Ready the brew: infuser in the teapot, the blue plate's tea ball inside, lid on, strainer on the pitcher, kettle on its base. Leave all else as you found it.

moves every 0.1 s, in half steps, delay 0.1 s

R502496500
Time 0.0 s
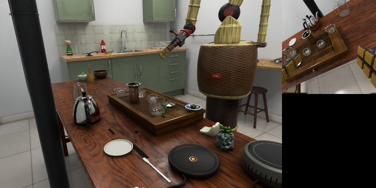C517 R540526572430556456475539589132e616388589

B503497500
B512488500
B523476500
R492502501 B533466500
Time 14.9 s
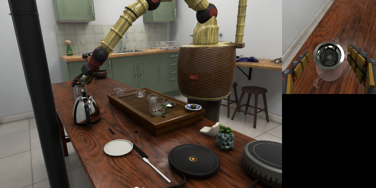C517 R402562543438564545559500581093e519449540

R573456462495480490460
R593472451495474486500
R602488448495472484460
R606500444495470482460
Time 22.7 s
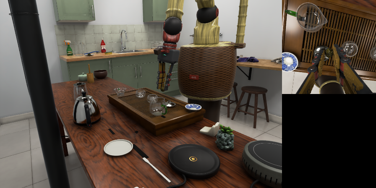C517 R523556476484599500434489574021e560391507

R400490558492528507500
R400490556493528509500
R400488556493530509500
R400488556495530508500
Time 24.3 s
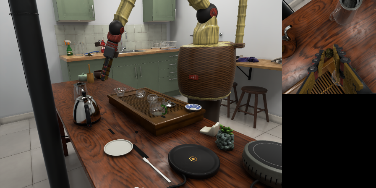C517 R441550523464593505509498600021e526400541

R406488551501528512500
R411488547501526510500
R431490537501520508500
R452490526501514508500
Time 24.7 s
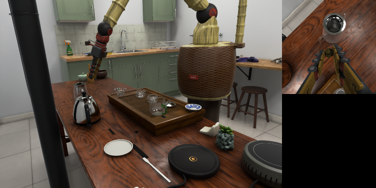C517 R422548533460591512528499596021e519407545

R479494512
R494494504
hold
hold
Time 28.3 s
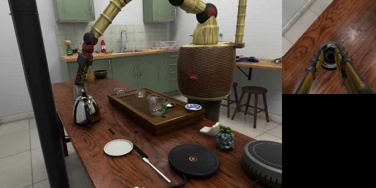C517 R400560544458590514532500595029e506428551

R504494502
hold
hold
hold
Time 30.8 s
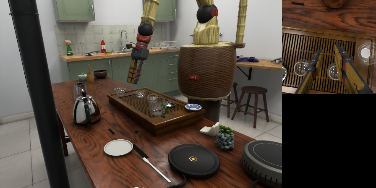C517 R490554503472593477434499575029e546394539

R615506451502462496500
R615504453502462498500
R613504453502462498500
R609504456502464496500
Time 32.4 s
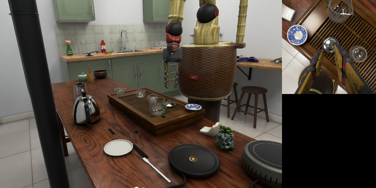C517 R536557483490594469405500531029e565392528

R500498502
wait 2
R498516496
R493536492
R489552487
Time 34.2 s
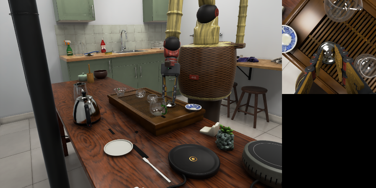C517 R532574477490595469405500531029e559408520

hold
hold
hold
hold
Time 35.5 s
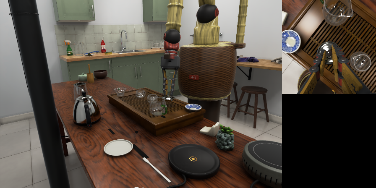C517 R531563478488595470407500536015e561400522

R440436533500538500500
R419462542500542500500
R407476545500542500500
R402486552502542500500
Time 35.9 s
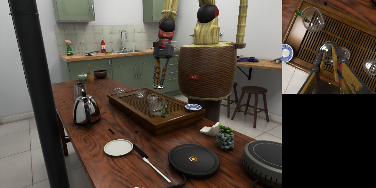C517 R519551484481594473420500559015e561389528

R398490554502540502500
R394492554500542502500
R394492554500542502500
R396494556502542502500
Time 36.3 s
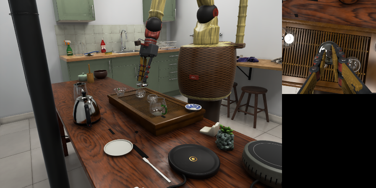C517 R498550495475595480440501580015e552388533

R394492554502542502500
R394490554500542502500
R394492554500542502500
R394492554502542502500
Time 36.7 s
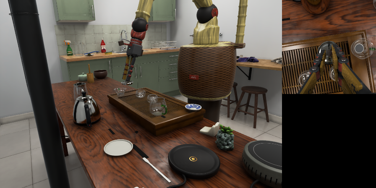C517 R477549506470595488465501594015e541390536

R394490552502542502500
R396490552502540502500
R396490554500540502500
R394490554500542502500
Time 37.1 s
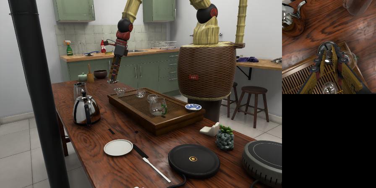C517 R458549516469595496489500599015e531394540

R396492554500542502500
R396492552502542504500
R398492554502542504500
R399492550502540502500
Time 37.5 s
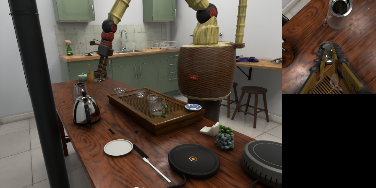C517 R434548528469595507521500598015e523402544

R407492549500536502500
R429494537500528502500
R450492528500522504500
R477494514
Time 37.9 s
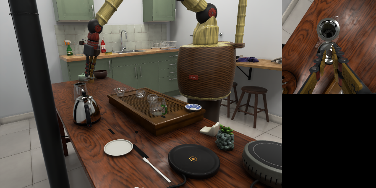C517 R417548537472595513543500590015e515412548

hold
hold
hold
hold
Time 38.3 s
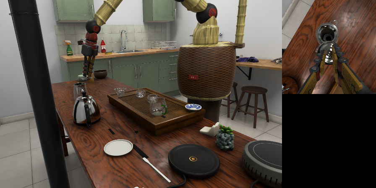C517 R415547538471594515546500589015e513413548

hold
R502496500
R504494498
hold
hold
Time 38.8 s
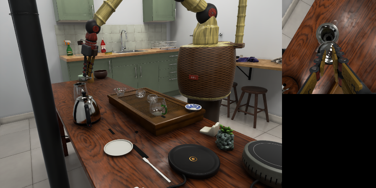C517 R415547538471595515546500589015e513414548

hold
R486500507
R469504516
R456506523
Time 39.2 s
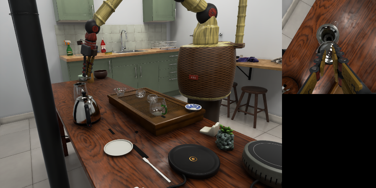C517 R413548538471595515546500589015e513414548

R450506524
R457508521
R469512516
R481514511
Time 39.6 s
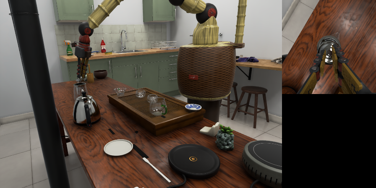C517 R403551543472595515546500589015e508422551

R492516505
R500518502
R502516500
R502518502
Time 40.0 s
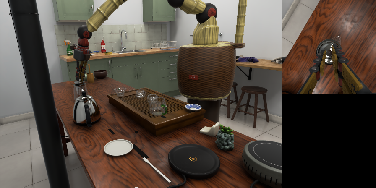C517 R401555544471595515546500589015e506427551

R502516500
R502508500
R502498500
hold
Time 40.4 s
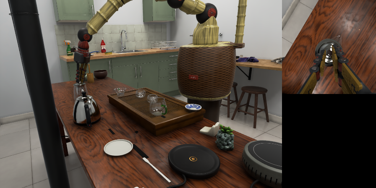C517 R401558544471594515546500589015e505430551

hold
R504498502500500500514
hold
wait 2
R502494500
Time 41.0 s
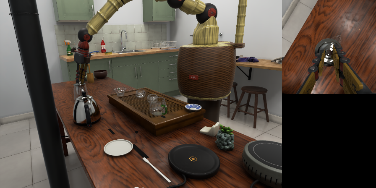C517 R401558544471595515546500589023e505430551

hold
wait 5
R504494500
hold
hold
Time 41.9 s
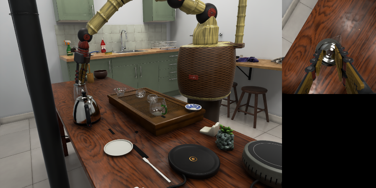C517 R401558544471595515546500589029e505430551

hold
R506472502
R512452501502496502540
R526444502502482506540
R548462504503470508540
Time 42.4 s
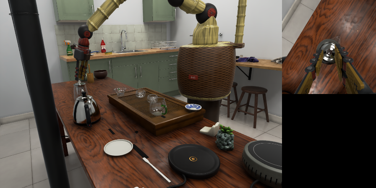C517 R402552544469594515544500590029e507426551

R559480506503464510540
R559494506503462510540
R558506504503462510540
R556506504503462510540
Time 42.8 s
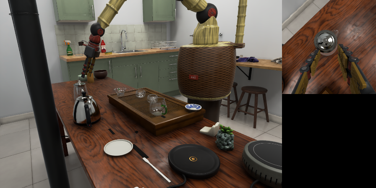C517 R413549545460591508520500598050e513412554

R558506504501462510540
R558504504499462510540
R562504503499462510533
R562506501499462512500
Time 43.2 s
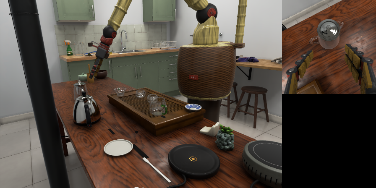C517 R423551546452588496493500600085e518406558

R566508501497462512500
R570512503495462510500
R564512501495462508500
R562512503495462508500
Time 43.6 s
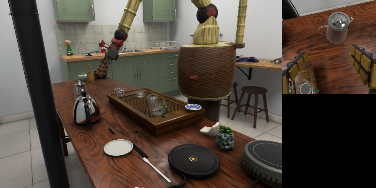C517 R435552546447583481466500594105e527406564

R562510503495462508500
R564506503493462509500
R564506501493462509500
R562508501492462507500
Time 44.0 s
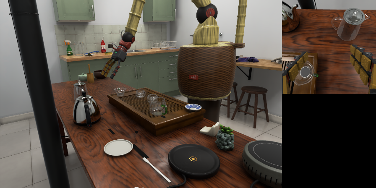C517 R447554547449579465442499582105e528406571

R560508501490462507500
R560508503490462507500
R563506505488462507500
R560504503488462505500
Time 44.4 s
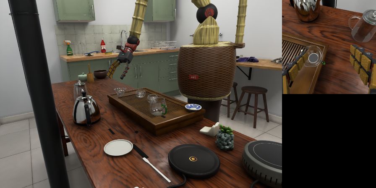C517 R459556547456574448423499563105e528408579

R560506503490462503500
R554506502490464503500
R544504503492472503500
R532504504494482502500
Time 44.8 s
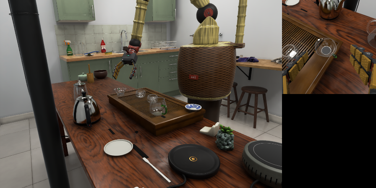C517 R470558548469568434409500542105e526411587

R518500501496490500500
hold
hold
Re512506495
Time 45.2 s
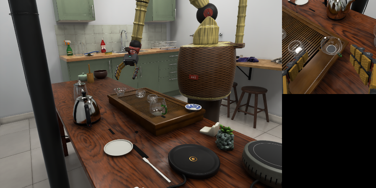C517 R473558548473567430407500536105e525413589

hold
hold
R495512488
R484528473
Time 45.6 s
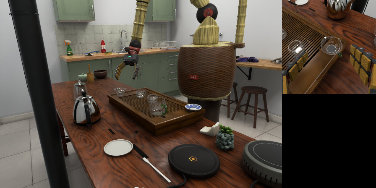C517 R473558548473567430407500536105e526414589

R477546460500498500500
R472548454
R479544457
R487532465500500502500
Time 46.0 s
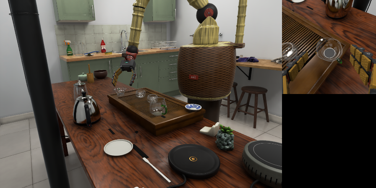C517 R467568539475567430406501535105e520422585

R494522474
R497514480
R499506490
R502500496
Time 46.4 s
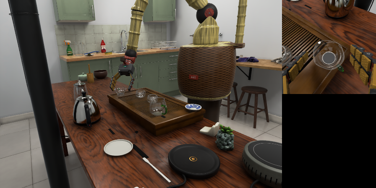C517 R465573534474567430406500535105e517428580

hold
R502496500500500500465
hold
hold
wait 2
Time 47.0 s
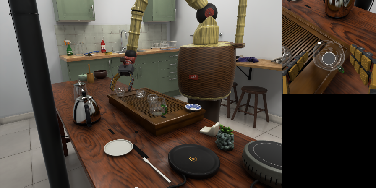C517 R465573534474567430406500535105e517428580

hold
hold
hold
hold
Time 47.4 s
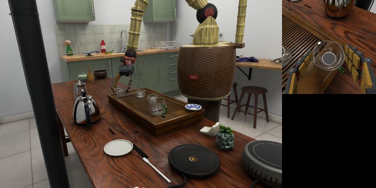C517 R465573534474567430406500535076e517428580

hold
hold
R502496500500500500494
hold
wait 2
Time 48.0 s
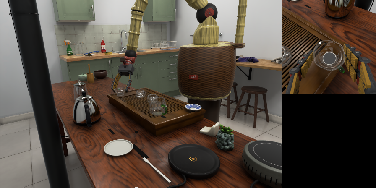C517 R465573534474567430406500535074e517428580

hold
hold
R504476500
R510454493500498502500
R524442468500492502500
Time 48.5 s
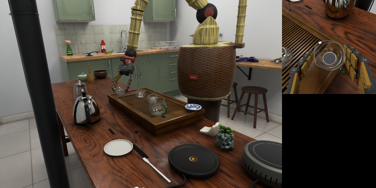C517 R465571534474567430406500535074e517427580

R544446441500488500500
R556458420500484500500
R564468413500480500500
R566476411500480498500
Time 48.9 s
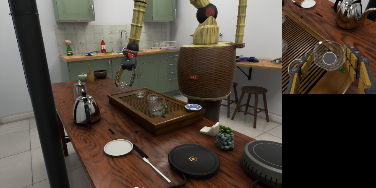C517 R474561521480567429404499526074e522417573

R564476411498480498500
R564476411498480500500
R564474411498480500500
R564474411498480500500
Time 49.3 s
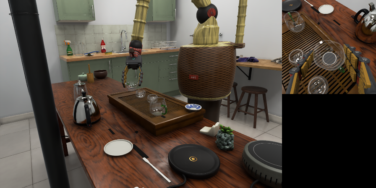C517 R486557502490567427401500513074e526413561

R566476411498480500500
R566476411500480500500
R566476411500482500500
R562476413498482500500
